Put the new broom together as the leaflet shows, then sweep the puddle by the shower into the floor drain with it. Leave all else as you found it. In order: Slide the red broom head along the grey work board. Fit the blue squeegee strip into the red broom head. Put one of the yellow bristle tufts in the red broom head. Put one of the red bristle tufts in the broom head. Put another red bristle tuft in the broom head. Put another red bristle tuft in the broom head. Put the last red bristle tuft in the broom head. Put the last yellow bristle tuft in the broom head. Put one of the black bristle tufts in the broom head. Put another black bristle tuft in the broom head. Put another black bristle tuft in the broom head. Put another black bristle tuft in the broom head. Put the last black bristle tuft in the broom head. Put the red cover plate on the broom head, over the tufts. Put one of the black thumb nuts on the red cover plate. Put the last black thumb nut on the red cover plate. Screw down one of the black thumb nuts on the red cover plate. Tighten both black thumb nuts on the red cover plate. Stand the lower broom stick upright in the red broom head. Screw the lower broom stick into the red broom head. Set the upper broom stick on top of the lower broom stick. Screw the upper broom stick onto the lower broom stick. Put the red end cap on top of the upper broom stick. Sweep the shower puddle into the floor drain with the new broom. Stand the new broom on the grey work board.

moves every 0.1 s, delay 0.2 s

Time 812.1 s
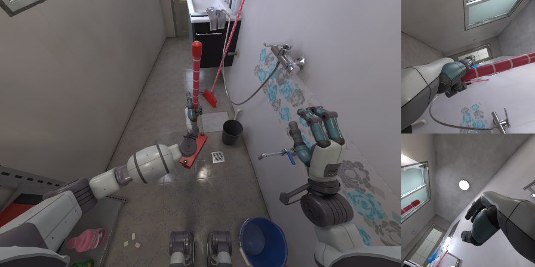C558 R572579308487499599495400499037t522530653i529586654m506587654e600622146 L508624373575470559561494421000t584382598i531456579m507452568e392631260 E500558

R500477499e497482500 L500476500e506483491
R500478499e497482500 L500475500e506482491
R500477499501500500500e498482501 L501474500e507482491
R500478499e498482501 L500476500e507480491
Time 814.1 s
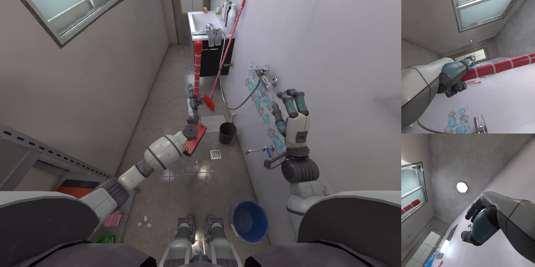C558 R572590337487501599495400500037t522530653i529586654m506587654e597641175 L508636401575471560561493421000t584382598i531456579m507452568e410648265 E500558

hold
hold
hold
hold
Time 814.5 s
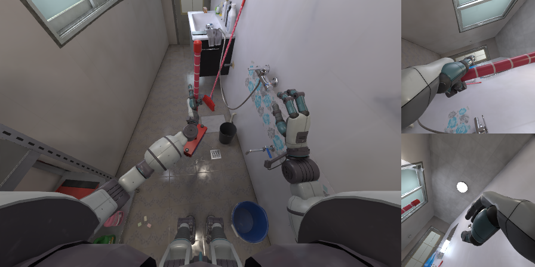C558 R572590337487500599495400500037t522530653i529586654m506587654e597641174 L508635401574471560561494421000t584382598i531456579m507452568e410648264 E500558

hold
hold
hold
hold
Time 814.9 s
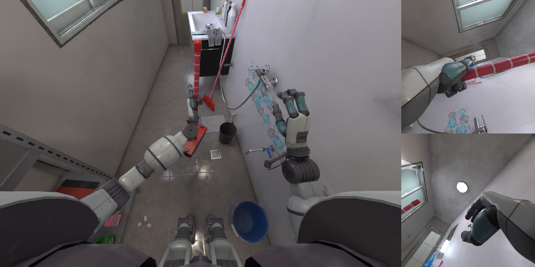C558 R572590337487500599495400500037t522530653i529586654m506587654e597641175 L508635401574471560561494421000t584382598i531456579m507452568e410648264 E500558

R501511496496501500500 L504499492499502502500
R501524493491502500500 L507501483499505502500
R501538488486503501500 L511503471499507501500
R501544486483504501500 L513502464498508501500
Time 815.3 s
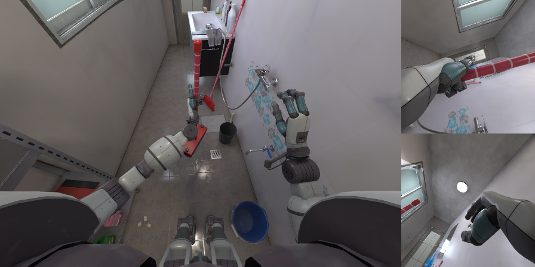C558 R573591336488502599495400501037t522530653i529586654m506587654e596641173 L508635400575471559561494421000t584382598i531456579m507452568e410648264 E500558

R501550485481504501500 L515504459498510501500e483499485
R502551486481504501500 L515504459499510501500e481497488
R502552487481504501500 L516505460499510501500e482496489
R502551488480504501500 L516504460499511501500e484495489
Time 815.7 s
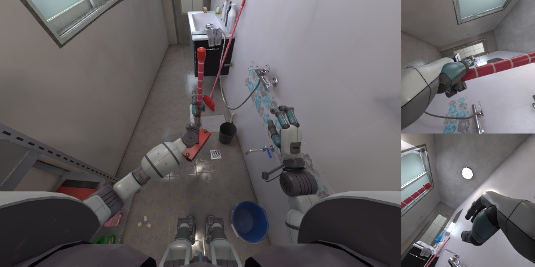C558 R573609332493524597497403524037t522530653i529586654m506587654e590637162 L514637387581470551551493415000t584382598i531456579m507452568e405649258 E500558

R502551487480504500500 L516503460499511501500e484495491
R502551487480504500500 L516506459499511501500e484495492
R502552487480504501500 L517506458499510501500e486495494
R502550489481504501500 L515504459499510501500e486494495
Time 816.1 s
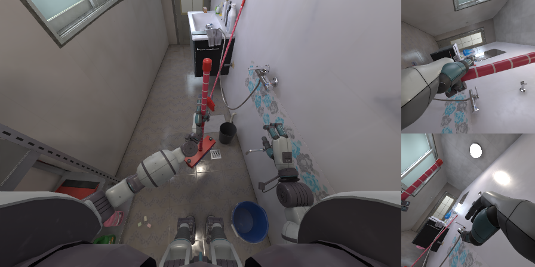C558 R574631327497549587500413549037t522530653i529586654m506587654e581634153 L520639370587470540539492408000t584382598i531456579m507452568e398647253 E500558

R502552489481505501500 L516504460499511501500e488494496
R502553489480505501500 L516506460499511501500
R502551489480504501500 L516504460499511501500
R502551489480504500500 L516505460499510501500
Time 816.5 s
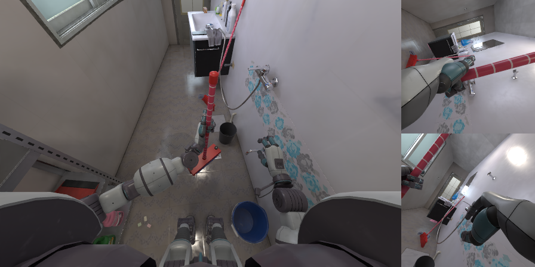C558 R575654321501570571505429570037t522530653i529586654m506587654e571634150 L527642352591469528526490404000t584382598i531456579m507452568e393645250 E500558

R503552489481504500500 L516505461499510501500
R502550490481504501500e486510511 L516504463500510501500
R502542492484503501500e499508510 L512503470500508501500
R501531494488503500500e508505508 L509502479500506502500
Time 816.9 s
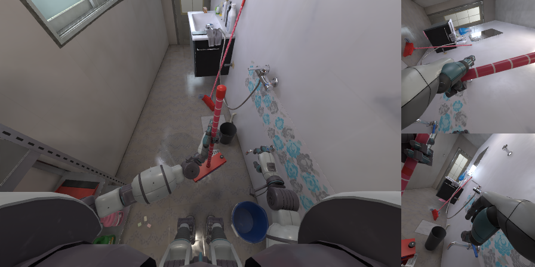C558 R577679315504588547511453587037t522530653i529586654m506587654e560638154 L534644333594468514511489401000t584382598i531456579m507452568e389643249 E500558

R501517496493502500500e508502503 L505501489500504502500
R501505499e504501502
Re500501502
hold
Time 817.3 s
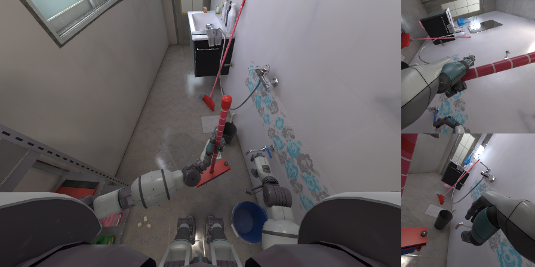C558 R577690312505594534514466593037t522530653i529586654m506587654e562639156 L538645325594467508504489401000t584382598i531456579m507452568e388643250 E500558

hold
L500497500501500502500
hold
R500500499
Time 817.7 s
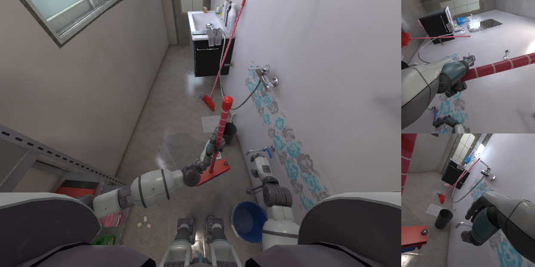C558 R577690312505594534514466593037t522530653i529586654m506587654e562639156 L538645325594467507503489401000t584382598i531456579m507452568e388642250 E500558

hold
hold
hold
hold
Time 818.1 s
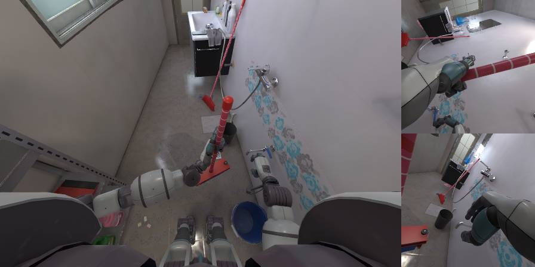C558 R577690312505594534514466593037t522530653i529586654m506587654e562639156 L538645325594467506503490401000t584382598i531456579m507452568e388642250 E500558

hold
hold
hold
B498502494
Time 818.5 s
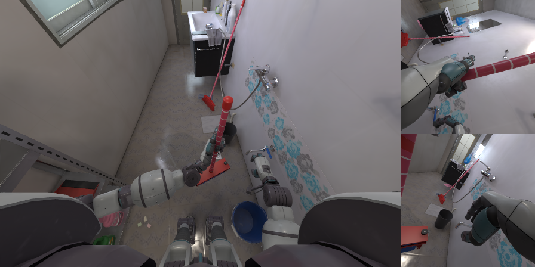C558 R577690312505594534514466593037t522530653i529586654m506587654e562639156 L538645325594467507503490401000t584382598i531456579m507452568e388642250 E500558

B495508481
B492514463
B489521448
B486525436
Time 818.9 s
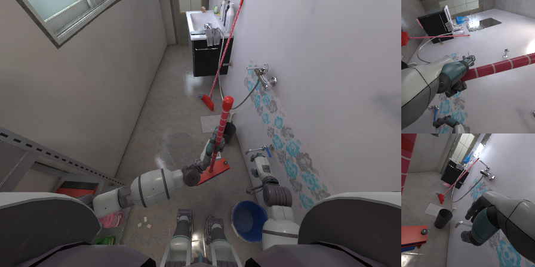C558 R577690312505594534514466593037t522530653i529586654m506587654e561639155 L537645325594467507503490401000t584382598i531456579m507452568e387642250 E500558

B484529428
B483530424
B484530425
L500499501499500502500 B485527431
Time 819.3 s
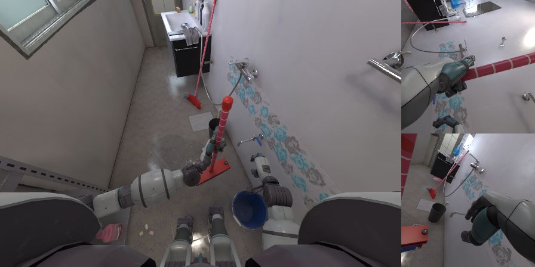C558 R577690312505594534514466593037t522530653i529586654m506587654e559639153 L538645325594467506503490401000t584382598i531456579m507452568e387642253 E500558

L500499501 B487523441
B490518454
B493512470
B497505486
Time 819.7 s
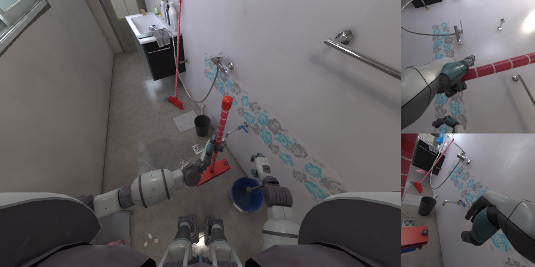C558 R577690312505594534514466593037t522530653i529586654m506587654e563639156 L538645325594467507503490401000t584382598i531456579m507452568e389643251 E500558

B500501491
B502499483
B502500468
B502501454
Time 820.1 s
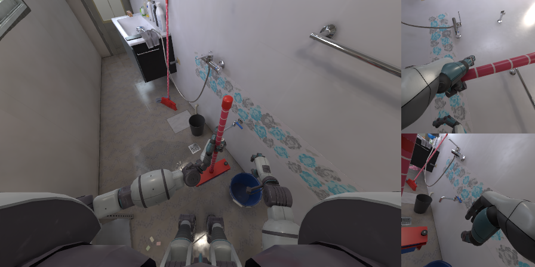C558 R577690312505594534514466593037t522530653i529586654m506587654e563639156 L538645325594467507503489401000t584382598i531456579m507452568e389643250 E500558

B502501442
L500499499500500501500 B503501432
B504501425
L501499501 B504502421
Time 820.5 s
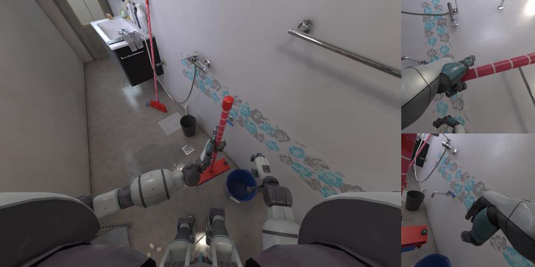C558 R577690312505594534514466593037t522530653i529586654m506587654e563639156 L538645325594467507503490401000t584382598i531456579m507452568e388642250 E500558

B504501419
B504501419
B504501422
B504502428
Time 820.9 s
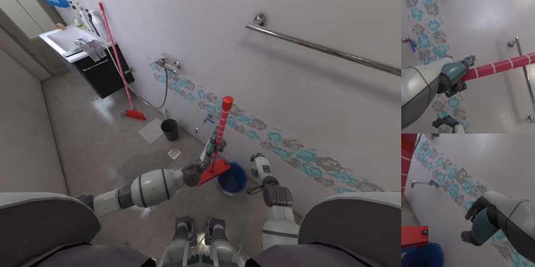C558 R577690312505594534514466593037t522530653i529586654m506587654e561639154 L538645325594467507503490401000t584382598i531456579m507452568e389642254 E500558

B504501437
B503501447
B502500459
B501501473
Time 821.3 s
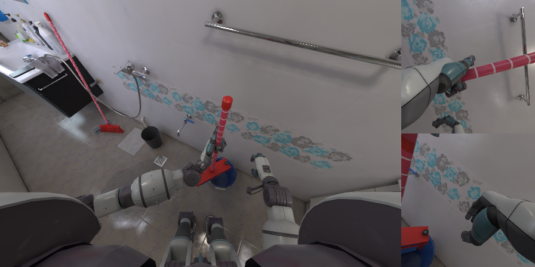C558 R577690312505594534514466593037t522530653i529586654m506587654e563639156 L538645325594467507503490401000t584382598i531456579m507452568e388643250 E500558

B501500487
hold
B500500498
B500500497
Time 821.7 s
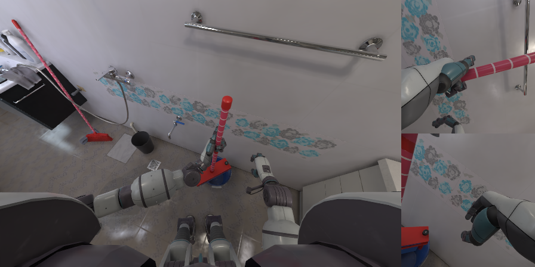C558 R577690312505594534514466593037t522530653i529586654m506587654e562639156 L538645325594467507503490401000t584382598i531456579m507452568e388642251 E500558

L500499500 B500500494
B500500492
B501501490
B501500489
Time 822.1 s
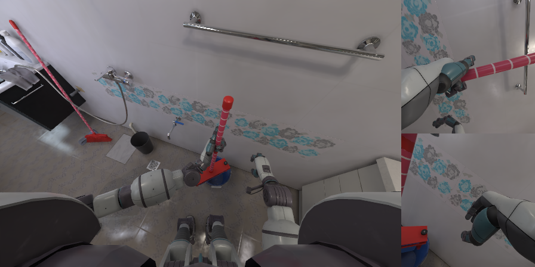C558 R577690312505594534514466593037t522530653i529586654m506587654e562639156 L538645325594467507503490401000t584382598i531456579m507452568e388642250 E500558

B501500488
B500500487
B501501485
B501500484
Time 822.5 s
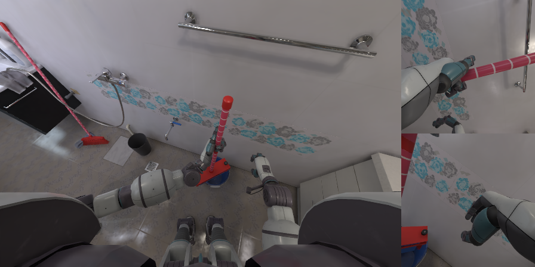C558 R577690312505594534514466593037t522530653i529586654m506587654e562639156 L538645325594467507503489401000t584382598i531456579m507452568e388642250 E500558

B501500483
B501500483
B501501482
B501501481
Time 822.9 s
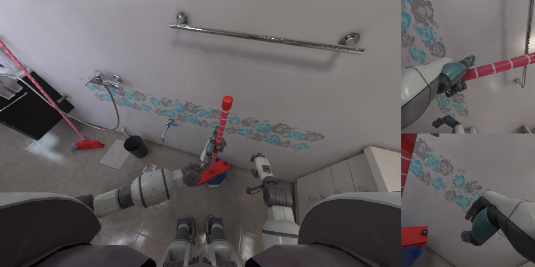C558 R577690312505594534514466593037t522530653i529586654m506587654e562639156 L538645325594467507503490401000t584382598i531456579m507452568e388642250 E500558

B501500481
B501500481
B501500481
B501500481
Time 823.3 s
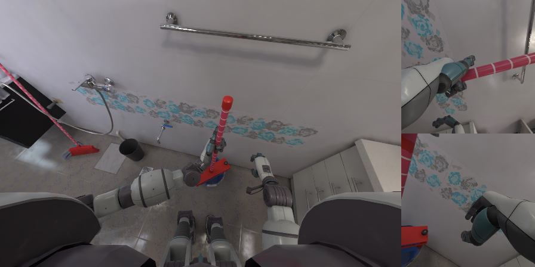C558 R577690312505594534514466593037t522530653i529586654m506587654e563639156 L538645325594467507503490401000t584382598i531456579m507452568e388642251 E500558

B501500482
B501501483
B501501484
B500500485
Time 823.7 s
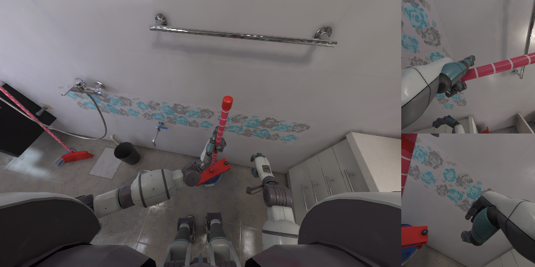C558 R577690312505594534514466593037t522530653i529586654m506587654e562639156 L538645325594467507503490401000t584382598i531456579m507452568e388642250 E500558

B500500486
B501500487
B501500488
B501500489
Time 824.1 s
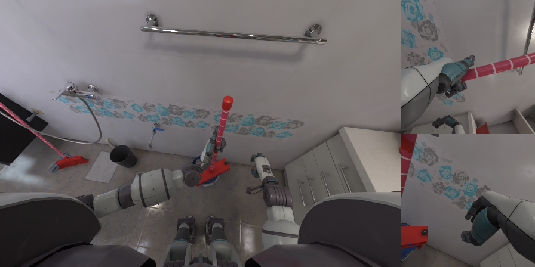C558 R577690312505594534514466593037t522530653i529586654m506587654e562639156 L538645325594467507503490401000t584382598i531456579m507452568e388642250 E500558

B500500491
B500500493
B500500495
hold
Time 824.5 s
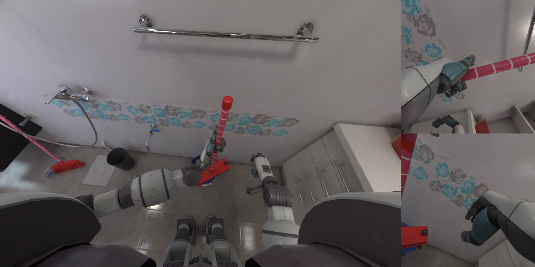C558 R577690312505594534514466593037t522530653i529586654m506587654e562639156 L538645325594467507503490401000t584382598i531456579m507452568e388642250 E500558

hold
hold
B500500499
B500500498
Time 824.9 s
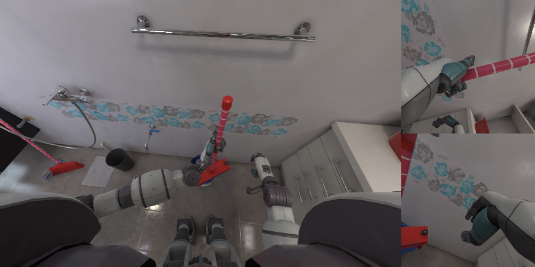C558 R577690312505594534514466593037t522530653i529586654m506587654e562639156 L538645325594467507503489401000t584382598i531456579m507452568e388642250 E500558

B500500497
B500500497
B500501497
B500501496
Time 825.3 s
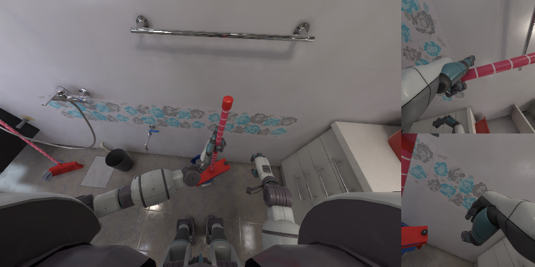C558 R577690312505594534514466593037t522530653i529586654m506587654e562639156 L538645325594467507503490401000t584382598i531456579m507452568e388642251 E500558

B501500495
B501500495
B500500495
B500500494
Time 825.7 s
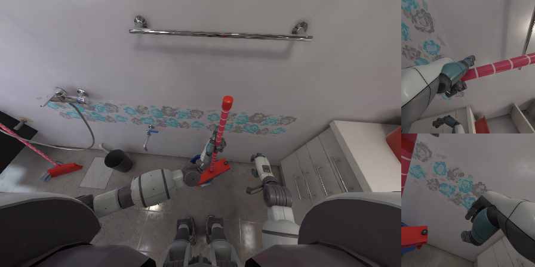C558 R577690312505594534514466593037t522530653i529586654m506587654e562639156 L538645325594467507503490401000t584382598i531456579m507452568e388642251 E500558

B500500493
B501500492
B500500492
B500500492
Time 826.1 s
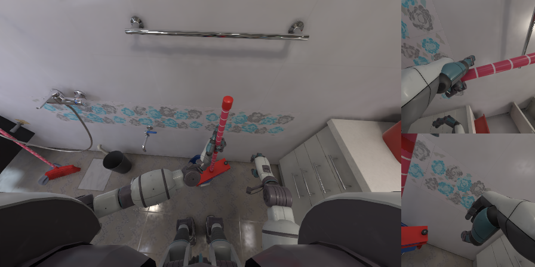C558 R577690312505594534514466593037t522530653i529586654m506587654e562639156 L538645325594467507503490401000t584382598i531456579m507452568e388642251 E500558

B500500492
B501500492
B501500491
B501500491
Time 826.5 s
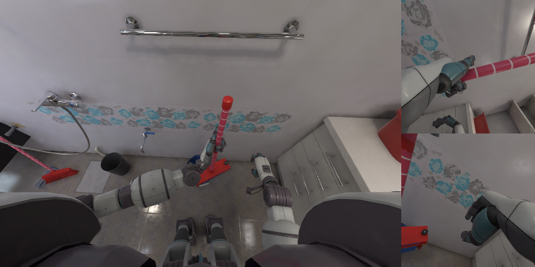C558 R577690312505594534514466593037t522530653i529586654m506587654e562639156 L538645325594467507503490401000t584382598i531456579m507452568e388642250 E500558

B500500490
B500501490
B500501490
B501500491
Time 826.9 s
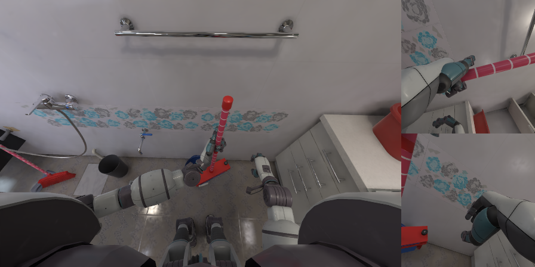C558 R577690312505594534514466593037t522530653i529586654m506587654e562639156 L538645325594467507503489401000t584382598i531456579m507452568e388642250 E500558

B501500491
B501500491
B500500490
B500500490
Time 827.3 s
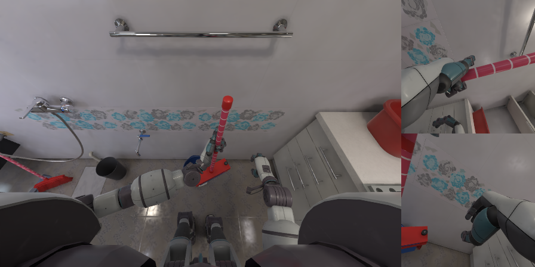C558 R577690312505594534514466593037t522530653i529586654m506587654e562639156 L538645325594467507503489401000t584382598i531456579m507452568e388642251 E500558

B500500491
B501500491
B501500491
B501500491
